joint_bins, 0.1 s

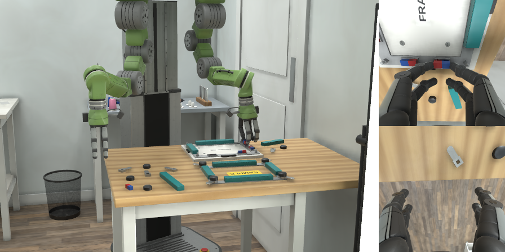R joints 50 -28 62 71 130 134 103, 306 -464 73, 0 1 -100, 92 -38 0, 126, tips 18 -74 147, 18 74 147, -18 74 147, -18 -74 147. L joints -10 -49 82 59 29 -111 24, 391 173 41, 4 11 -99, -93 37 0, 28, tips 19 21 147, 18 -23 147, -18 -17 145, -18 16 145. Torso joints 759. Base. Camera 1862 -1165 509, -80 56 -20, 57 82 0

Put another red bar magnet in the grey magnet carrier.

128 128 128 128 128 128 128 255 128 128 128 128 128 128 128 128 128 128 128 128 128 128 127 128 128 129 126 27 128 128 128 128 128 128 128 128 128 128 128 128 128 128 128 128
